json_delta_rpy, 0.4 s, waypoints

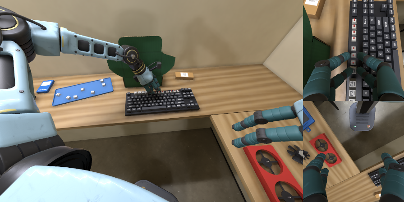R 283 -152 1255, 0 0 -100, 0 100 0, 112, tips 19 -66 131, 19 66 131, -19 66 131, -19 -66 131. L 525 197 1055, 26 -42 -87, -85 -53 -1, 12, tips 19 14 131, 19 -14 131, -19 -9 129, -19 15 132. Base. Camera 121 32 1475, 58 27 -77, 42 -91 0

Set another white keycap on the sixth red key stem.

{"right": {"position": {"x": 1.5, "y": 0.7, "z": 0.1}, "thumb": {"thumb_x": 0.0, "thumb_y": 0.1, "thumb_z": 0.0}, "index": {"index_x": 0.0, "index_y": -0.1, "index_z": 0.0}, "middle": {"middle_x": 0.0, "middle_y": -0.1, "middle_z": 0.0}, "ring": {"ring_x": 0.0, "ring_y": 0.1, "ring_z": 0.0}}, "left": {"position": {"x": -27.6, "y": 35.2, "z": 33.8}, "rotation": {"roll": 4.3, "pitch": 3.0, "yaw": 10.1}, "grip": 0.20, "thumb": {"thumb_x": 0.0, "thumb_y": 5.2, "thumb_z": 0.0}, "index": {"index_x": 0.0, "index_y": -5.4, "index_z": -0.1}, "middle": {"middle_x": 0.0, "middle_y": -12.0, "middle_z": 2.1}, "ring": {"ring_x": 0.0, "ring_y": 5.7, "ring_z": -0.6}}, "base": {"forward": 0.1, "left": 0.0, "turn_left": 0.0}}
